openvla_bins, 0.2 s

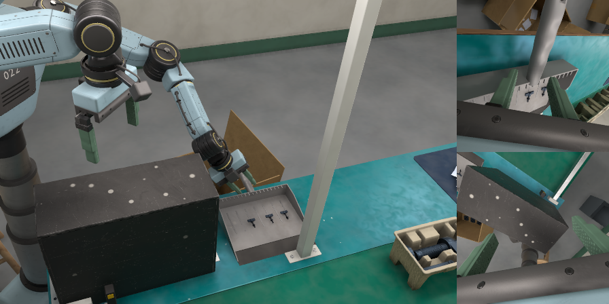R -205 -28 812, -5 76 65, -42 57 -70, 110. L 53 105 1413, 54 59 60, 81 -56 -17, 45. Camera 1060, 5 -76 -65

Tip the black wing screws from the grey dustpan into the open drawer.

128 128 128 128 128 128 255 136 136 136 128 128 128 104
